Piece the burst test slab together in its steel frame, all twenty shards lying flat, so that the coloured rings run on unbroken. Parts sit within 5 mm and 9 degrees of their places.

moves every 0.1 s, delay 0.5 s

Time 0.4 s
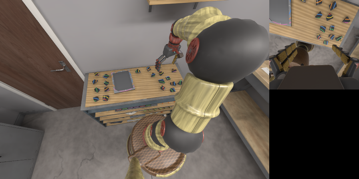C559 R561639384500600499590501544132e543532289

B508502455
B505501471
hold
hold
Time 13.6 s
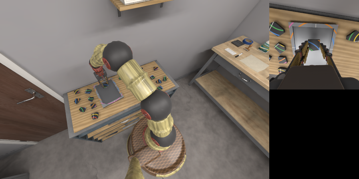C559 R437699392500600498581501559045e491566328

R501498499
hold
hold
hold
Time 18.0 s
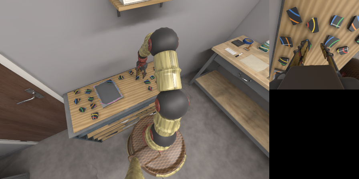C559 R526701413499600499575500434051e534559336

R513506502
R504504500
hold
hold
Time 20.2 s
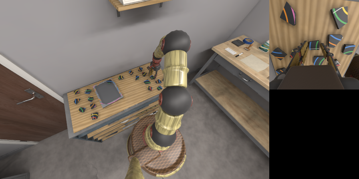C559 R552709416500600500556500417051e546565342

hold
R499488498500500500493
R496478497500500500504
R477473495
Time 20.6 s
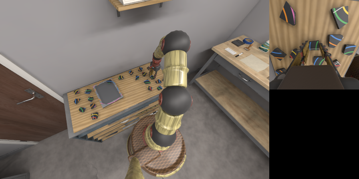C559 R552709417500600500556500417040e546565342

R456478491
R441486489
R434494487499501500500
R433498487
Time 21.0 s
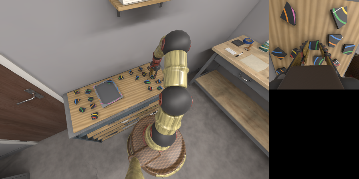C559 R550704416500600500556500417040e545563340

R434499487500501501500
R434499487500501501500
R433499487500501501500
R432499487500501501500
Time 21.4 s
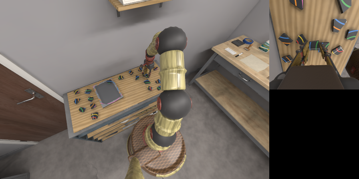C559 R529699413501600500555499417040e535558336

R433499487
R433499488500501501500
R433499488
R434499488500501502500
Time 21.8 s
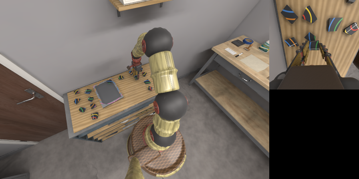C559 R501699408501600500554499416040e522558333

R434498488500501502500
R434498488
R436499488500501501500
R443500490
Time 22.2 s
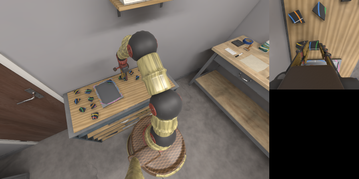C559 R473699403502600500553499415040e508561332

R453502492
R469504495
R483505497
R495503498
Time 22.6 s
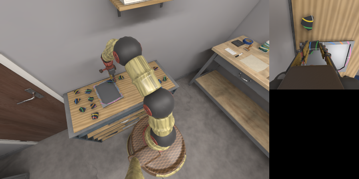C559 R446699398501600500552499415040e495565330

R500500499
hold
hold
R501499500
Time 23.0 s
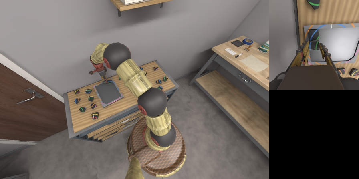C559 R431701395501600500552499415040e488570330

hold
R502498500
R504498501
hold
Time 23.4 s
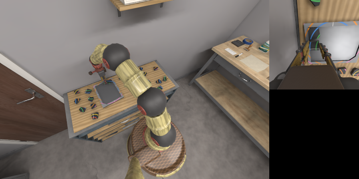C559 R430702395501600500552500414040e487571330

hold
hold
hold
hold
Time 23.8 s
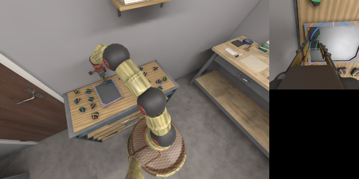C559 R431702396501600500552500414040e487571331

hold
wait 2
R501497499
hold
hold
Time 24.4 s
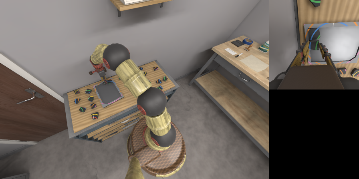C559 R431702396501600500552499414040e487571331

R502498499
hold
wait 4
R501501500
R501503500
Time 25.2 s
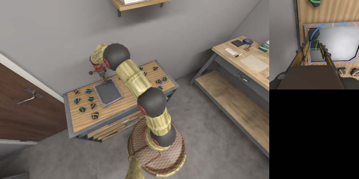C559 R431702396501600500552499414040e487571330

R501504500
R501504500
R503503499
R504502500
R503501500
R502501500
hold
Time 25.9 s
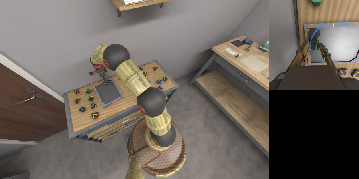C559 R431704396501600500552499414040e487572331

R501499500500500500510
R501498499500500500506
R501498499
hold
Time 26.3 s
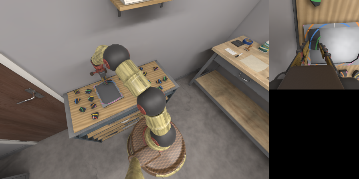C559 R431706396501600500552499414040e486573332

hold
hold
hold
hold
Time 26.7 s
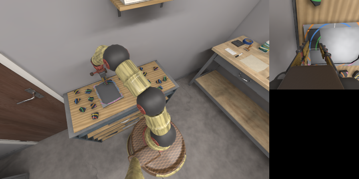C559 R431706396501600500552499414040e486573332

R504490499
R510483499
R529484497
R550492494500500500505
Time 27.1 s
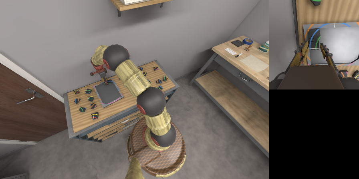C559 R431706396501600500552499414046e486573332

R563497494500501501500
R567498494
R568498493500501500500
R567499493500501499500
R567499493
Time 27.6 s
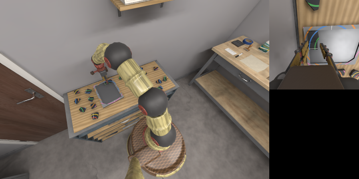C559 R440701395501600500552500415046e494566329

R567499493500501499500
R568499493
R568498493499501499500
R568499493499501498500
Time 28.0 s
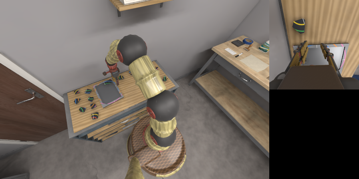C559 R469701392499600500550501414051e508558326

R568499494500502498500
R568499493
R568498493500501499500
R568499493
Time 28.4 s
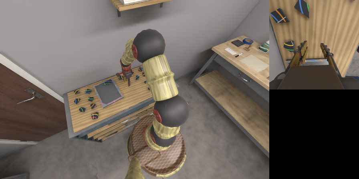C559 R497701389499600500549501413051e521553323

R568499494500501499500
R567499493
R565499493499501498500
R558501494
